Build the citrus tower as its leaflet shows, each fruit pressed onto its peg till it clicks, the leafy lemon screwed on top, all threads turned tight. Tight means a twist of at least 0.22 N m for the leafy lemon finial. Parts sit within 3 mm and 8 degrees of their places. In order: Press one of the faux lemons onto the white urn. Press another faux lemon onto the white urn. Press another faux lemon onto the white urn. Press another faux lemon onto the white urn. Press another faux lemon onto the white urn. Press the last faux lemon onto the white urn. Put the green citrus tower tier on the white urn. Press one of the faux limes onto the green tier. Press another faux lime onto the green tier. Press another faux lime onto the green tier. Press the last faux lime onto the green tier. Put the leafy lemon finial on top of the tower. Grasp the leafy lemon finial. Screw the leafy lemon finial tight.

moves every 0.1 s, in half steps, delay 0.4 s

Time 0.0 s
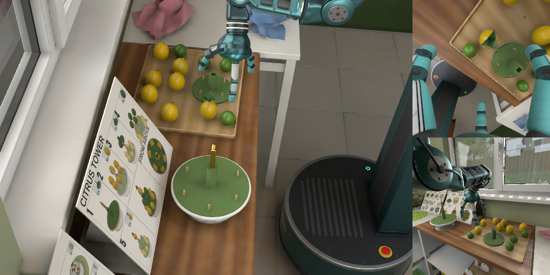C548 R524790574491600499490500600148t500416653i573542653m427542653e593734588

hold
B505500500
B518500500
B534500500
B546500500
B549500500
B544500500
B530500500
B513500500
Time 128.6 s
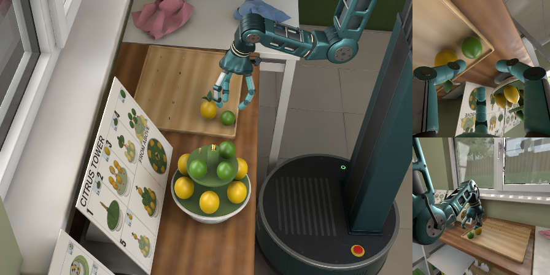C548 R525808567487588455527459413057t500463653i532518652m468519653e601765585

hold
R500516498
R500534498
R500546498
R500548500
R502546500
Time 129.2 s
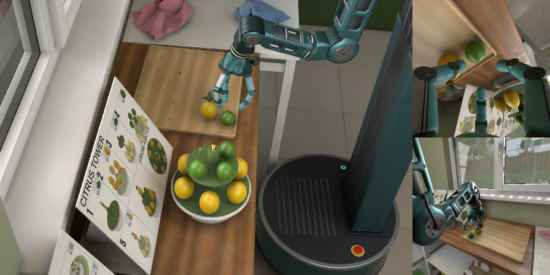C548 R525808567487588455527460413057t500463653i532518652m468519653e602765585

R502538500
R500522500
hold
hold
R500502500t500502500i498499500m503498500
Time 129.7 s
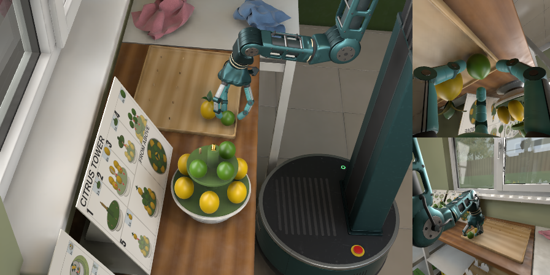C548 R526820567487588455527459413057t500463653i532518652m468519653e603765585

Rt500508500i493496500m507496500
Rt500511500i490494500m511494500
Rt500511500i490494500m511494500
Rt500501500i497498499m503498499
Rt500505498i492495496m508495496
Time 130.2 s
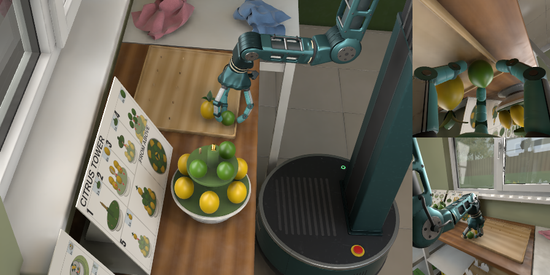C548 R525822567487589455527460412047t500469652i528516652m472516653e603765585

Rt500510495i486492493m514492492
Rt500513494i484491492m516491492
R500496500t500512495i485491493m515491493
R500478500
R501456496t500511496
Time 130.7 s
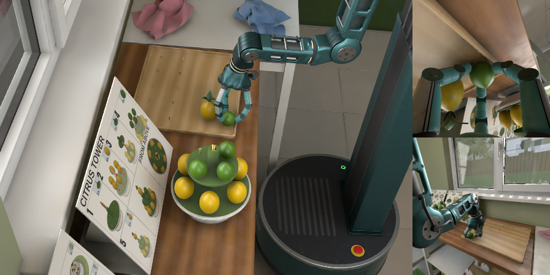C548 R526822567487588455527460413038t500473652i524514652m476514652e603765585

R510436477498498500500
R517426456498496500500
R512426433498488498500
R500432419498482498500
R481438412498476500500
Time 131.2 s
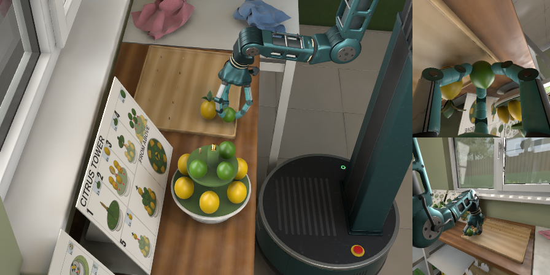C548 R527812564487588455527459413037t500474652i524514652m476514652e603765585

R465442410500472500500
R455442410500470500500
R453444412500470500500
R454444414500470500500
R454444414500470500500
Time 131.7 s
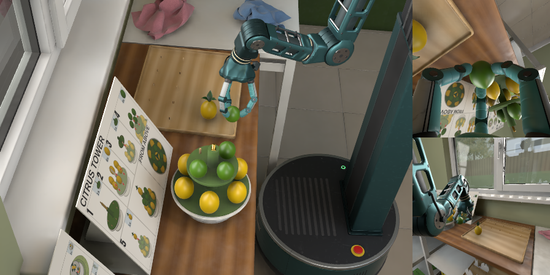C548 R525797545495588453541459418037t500474652i524514652m476514652e592763579

R455446412500470500500
R453448412500472500500
R453450412498472502500
R456458416498472502500
R469488437498480502500
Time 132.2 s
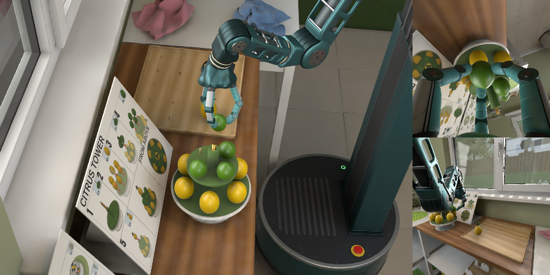C548 R513782522508589454561460432037t500474652i524514652m476514652e571753565

R482514461500488500500
R493520483500494500500
hold
hold
hold
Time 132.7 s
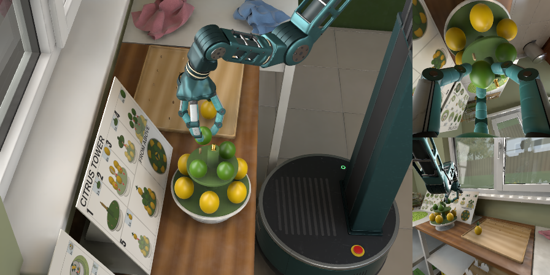C548 R504776504517588457574459446037t500474652i524514652m476514652e559741553

R498512502504502503500t500519491i475485486m525486487
R496522501506502503500t500530483i463478473m537479474
R498528502t500531482i462477471m538478472
R498526502
R500526502
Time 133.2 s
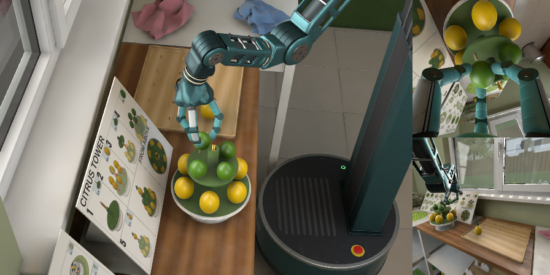C548 R504778503517589457574460447037t500474652i523514652m477514652e560741553

R500526500m538478472
R500526500
R502528500
R502528500504500501500
R500524498508500501500
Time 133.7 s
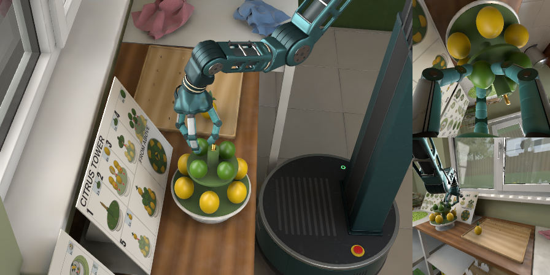C548 R503785503516589458574461446035t500476651i523513651m477513651e561742553

R500514498
R502502498502500498500
R500496500
R500490500
R502490500498500500500
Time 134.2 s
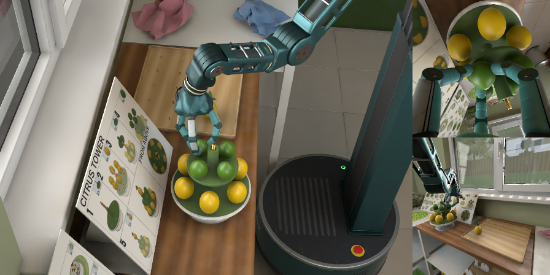C548 R503785503515590460575463445035t500476650i523513651m477513651e561741552

hold
hold
hold
R500500500t500523488i470482481m530482481
R500504500t500508497i489493496m511493496
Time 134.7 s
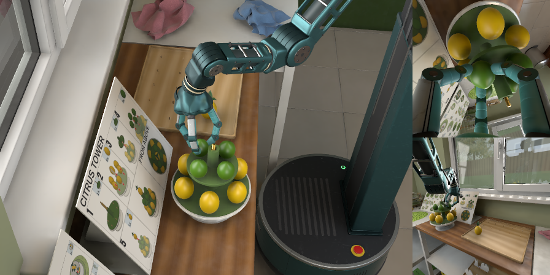C548 R503784504516590459575462445035t500476650i523513651m477513651e561742553

Rt500499500i500500501m500500501
Rt500499500i501500500m499501500
Rt500499499i501501499m499501499
Rt500499500i501501499m499501499
Rt500494500i504503500m495503500
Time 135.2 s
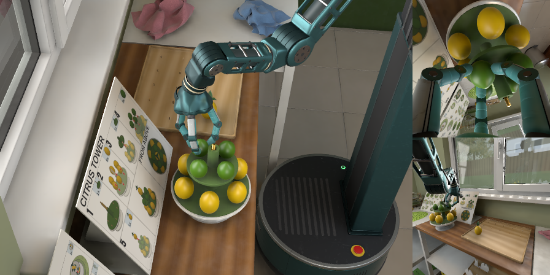C548 R503785504516590459575462446038t500474651i524514652m476514652e561742553

Rt500490501i507504500m493504500
Ri506503501m494503501
Rt500495501
Rt500499501
R500496500
R500476502
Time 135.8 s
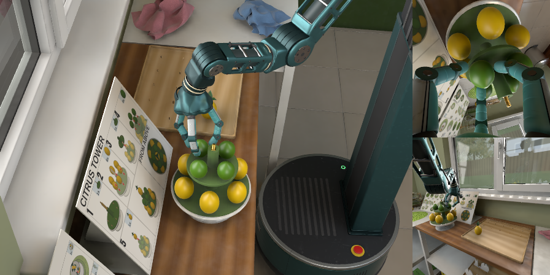C548 R503785503516590459575462446055t500464651i531518652m469518652e561742553

R500454510502498500500t500499500i501500500m499500500
R502452541508496503500
R505466576511494506500i501501500
R509494600515494508500
R512516609517492509500t500499500m499501500
R514532609519492507500
